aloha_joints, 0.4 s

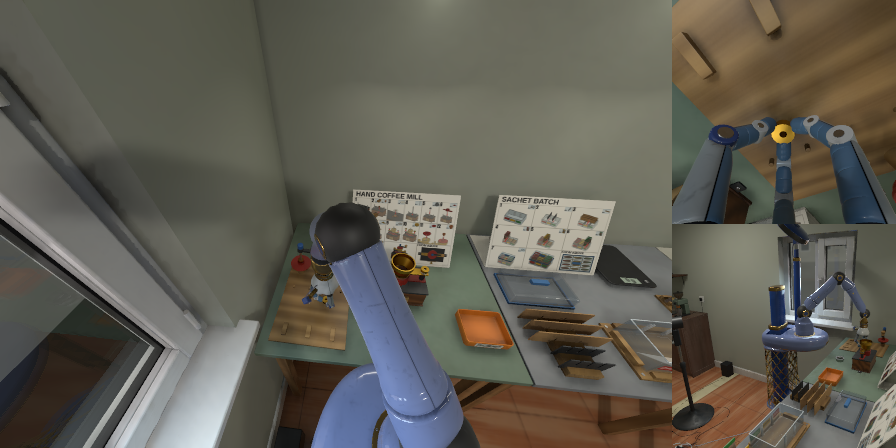R joints -34 41 -12 109 14 32 -11, 458 187 32, -1 0 -100, 91 41 -1, 19, tips 0 -19 146, 15 8 146, -14 8 145. Torso joints 532. Base. Head 0 42. Camera 24 151 783, 74 0 -67, 0 -100 0
[-0.601, 0.717, -0.202, 1.903, 0.252, 0.552, -0.186, 0.13, 0.000, -0.019, 0.146, 0.015, 0.008, 0.146, -0.014, 0.008, 0.145, 0.532, 0.000, 0.000, 0.000, 0.000, 0.731]

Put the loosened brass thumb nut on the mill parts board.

[-0.596, 0.737, -0.191, 1.904, 0.260, 0.527, -0.190, 0.03, 0.000, -0.001, 0.137, -0.004, -0.005, 0.133, 0.003, -0.004, 0.133, 0.532, 0.000, 0.000, 0.000, -0.001, 0.730]
